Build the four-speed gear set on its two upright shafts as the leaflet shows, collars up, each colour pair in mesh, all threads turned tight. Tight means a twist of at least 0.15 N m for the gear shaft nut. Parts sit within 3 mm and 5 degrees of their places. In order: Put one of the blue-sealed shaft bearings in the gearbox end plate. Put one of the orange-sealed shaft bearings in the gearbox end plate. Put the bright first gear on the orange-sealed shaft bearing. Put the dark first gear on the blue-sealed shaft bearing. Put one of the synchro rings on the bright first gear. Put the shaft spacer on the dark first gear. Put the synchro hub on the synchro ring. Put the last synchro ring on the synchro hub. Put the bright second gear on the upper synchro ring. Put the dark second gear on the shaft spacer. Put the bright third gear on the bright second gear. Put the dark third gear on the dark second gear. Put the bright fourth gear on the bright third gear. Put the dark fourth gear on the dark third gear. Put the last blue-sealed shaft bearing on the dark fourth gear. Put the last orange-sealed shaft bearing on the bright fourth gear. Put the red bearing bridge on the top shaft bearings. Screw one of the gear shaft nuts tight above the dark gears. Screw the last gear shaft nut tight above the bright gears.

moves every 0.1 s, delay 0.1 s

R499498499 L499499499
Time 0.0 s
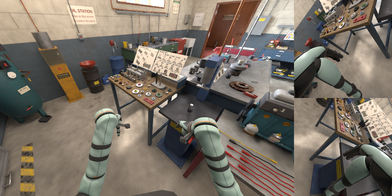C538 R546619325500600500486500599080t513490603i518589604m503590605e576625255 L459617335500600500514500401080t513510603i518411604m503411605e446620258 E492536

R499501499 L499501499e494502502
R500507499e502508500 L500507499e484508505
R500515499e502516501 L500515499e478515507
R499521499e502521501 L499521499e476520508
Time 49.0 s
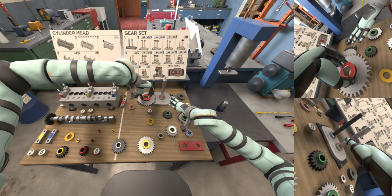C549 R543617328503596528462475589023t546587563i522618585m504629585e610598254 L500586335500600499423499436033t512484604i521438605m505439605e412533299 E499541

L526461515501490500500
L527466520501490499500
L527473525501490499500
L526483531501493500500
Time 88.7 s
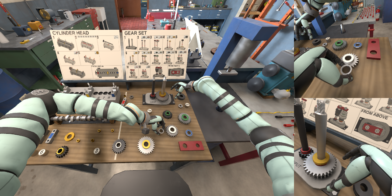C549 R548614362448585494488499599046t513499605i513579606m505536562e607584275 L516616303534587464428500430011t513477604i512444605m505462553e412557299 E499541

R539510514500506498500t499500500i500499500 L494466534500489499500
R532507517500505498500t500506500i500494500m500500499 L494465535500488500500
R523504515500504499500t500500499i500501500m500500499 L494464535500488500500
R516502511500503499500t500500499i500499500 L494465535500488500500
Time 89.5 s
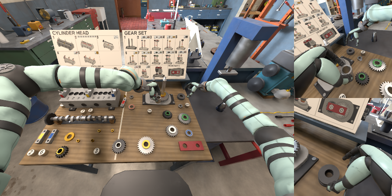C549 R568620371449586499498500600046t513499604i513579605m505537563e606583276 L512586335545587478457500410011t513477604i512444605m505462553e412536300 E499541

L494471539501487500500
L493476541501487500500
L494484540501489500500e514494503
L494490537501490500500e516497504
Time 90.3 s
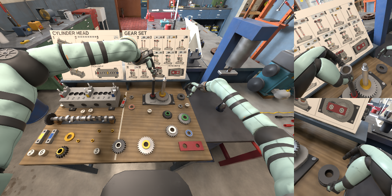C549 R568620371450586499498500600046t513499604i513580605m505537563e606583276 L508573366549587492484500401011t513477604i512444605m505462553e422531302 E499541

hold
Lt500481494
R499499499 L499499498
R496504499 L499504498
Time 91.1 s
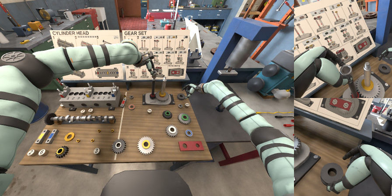C549 R566625372450587499498500600046t513499604i513580605m505537563e604586276 L508578366549587492484500401011t511477604i512444605m505462553e422534302 E499541

R494507499 L499509498t503481494
R494506498 L499508498
R494505498 L499509498
R496503499 L499511498
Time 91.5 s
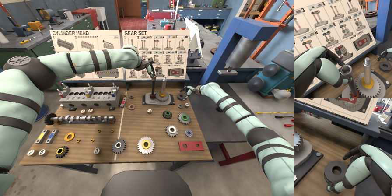C549 R563629371450587499498500600046t513499604i513580605m505537563e602587277 L508582366549587492484500401011t512477604i512444605m505462553e422537303 E499541

L499514499
L499521499
L499527498
L499531499
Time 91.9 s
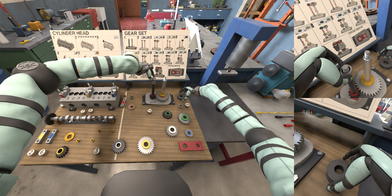C549 R563630372450587499498500600046t513499604i513580605m505537563e602588277 L508591366549587492484500401011t512477604i512444605m505462553e423543303 E499541

L499532499e505519501
L499531498e506518501
L499530498e506520500
L499525499e506518500
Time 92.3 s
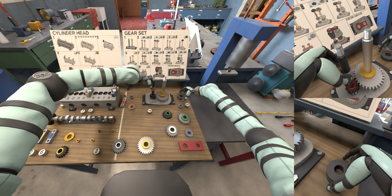C549 R563630372450587499498500600046t513499604i513580605m505537563e602588277 L508606366549587492484500401011t512477604i512444605m505462553e425551303 E499541

L499519499e505514500
L499510498
hold
hold
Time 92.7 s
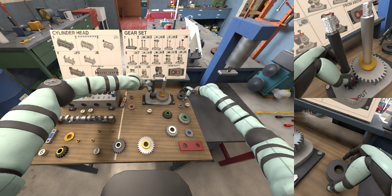C549 R563630371450587499498500600046t513499604i513580605m505537563e602588277 L508613366549587492484500401011t512477604i512444605m505462553e426554303 E499541

hold
hold
Rt500504500i500497500 Lt501485496i502513496
Rt500510500i500491500 Lt501495499i501505499
Rt500513500i500488500 Lt500501500i500499500
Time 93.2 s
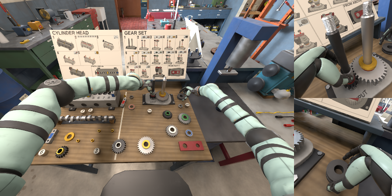C549 R563630371450587499498500600044t513501604i513578605m505537563e602588277 L508613366549587492484500401012t512478604i512444605m505462553e426554303 E499541

Rt500512500i500488500 Lt500501500i500499500
Rt500501500i500499500 Lt500502500i500498500
Rt501508500i501492500m500500498 Lt500502500i500498500
Rt501517499i501483499m500500497 Lt500506500i500495500m500500501
Rt501522497i502479497 Lm500501505
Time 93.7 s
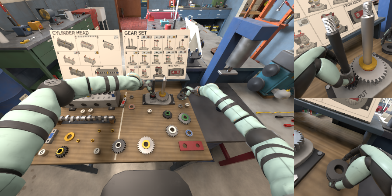C549 R563630371450587499498500600034t513507604i513571605m505537562e602588277 L508613366549587492484500401016t512481604i512441605m505462553e426554303 E499541

Rm500500497 Lm500500505
Rt501524496i502478496m500500497 Lm500500505
Lm500500505
Rm500500497
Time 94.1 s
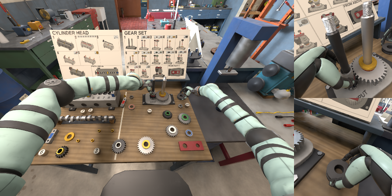C549 R563630372450587499498500600032t513508604i513570605m505537558e602588277 L508613366549587492484500401023t512485604i512437605m505463559e426554303 E499541

hold
Lm500500501
Rm500500498
hold
hold
Rm500501498
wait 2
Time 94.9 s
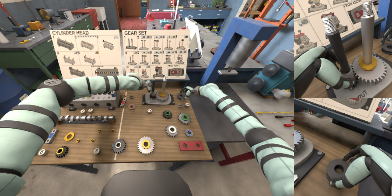C549 R563630372450587499498500600033t513508605i513570605m505538553e602588277 L508613366549587492484500401023t512485604i512437605m505463562e426554303 E499541

R499497499 L493487499
R499496499 L487476500
L486475500
R499495498 L488479500
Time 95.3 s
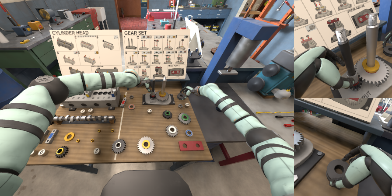C549 R563629371450587499498500600033t512508605i513570605m505538553e602587277 L504606367549587493484500401023t512485604i512437605m505463562e421549303 E499541

R499494498 L493487499
R499492499
R499485499
R498477498
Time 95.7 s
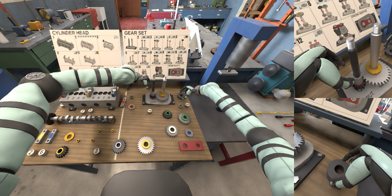C549 R563626371450587499498500600033t512508605i513570605m505538553e603586277 L502603367549587492484500401023t512485604i512437605m505463562e420548302 E499541

R494471498 L499498498
R489468497
R483461496
R478455496
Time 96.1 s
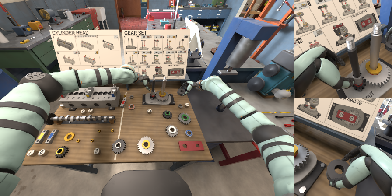C549 R558613371450587499499500600033t512508604i513570605m505538552e606581278 L502603367549587492484500401023t512485604i512437605m505463562e420548302 E499541

R476453496
R475452495500499500500
R475451495
R475451495t503523496i502477496e491482516
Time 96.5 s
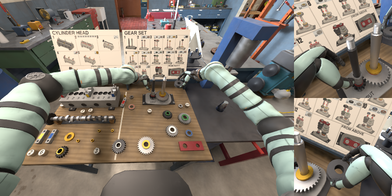C549 R548593369451587499498500600033t512509604i513570605m505538552e606572283 L503603367549587492484500401023t512485604i512437605m505463562e420548302 E499541

R474451495
R473453495
R468466494
R465481493
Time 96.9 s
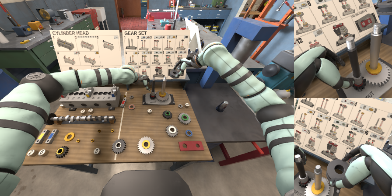C549 R535575368451587499498500600033t512508604i512570605m505538552e601564290 L503603367549587492484500401023t512485604i512437605m505463562e420548303 E499541

R470496494
R478505496
R488504497
hold
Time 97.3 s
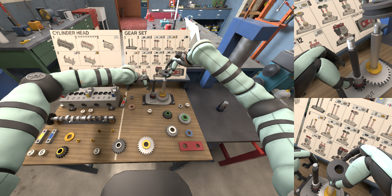C549 R526576366451587499498500600033t513508604i512570605m505538552e597564293 L503603367549587492484500401023t512485604i512437605m505463562e420548302 E499541

hold
hold
hold
Li500499500
